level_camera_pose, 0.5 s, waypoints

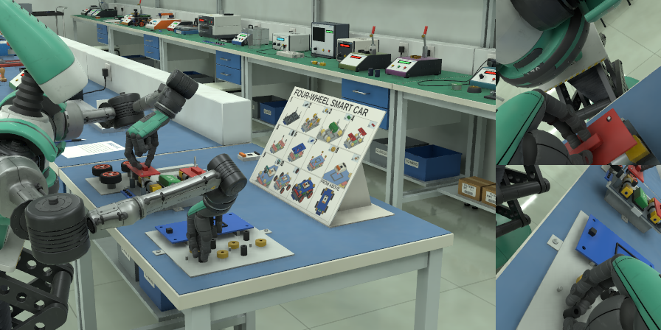R -101 564 1343, 0 100 0, -42 0 91, 10, tips 15 33 124, 24 59 125, 6 57 125, -10 40 66, -22 39 59. L -268 464 1688, -1 100 -1, 91 1 41, 7, tips 15 -36 124, 24 -59 125, 6 -58 126, -10 -43 56, -22 -41 51. Base. Camera 583, 0 27 96, 100 1 0
R475641586500600500458500591010t500500500i500500500m500500500r500500500l500500500 L433616672499600499591501541007t500500500i500500500m500500500r500500500l500500500 B500500500

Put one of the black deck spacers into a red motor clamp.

R475640586500600500458500591000t500506499i500494500m500495499 L433616672499600499591501541000t500488496i499505498m500507497l501500501
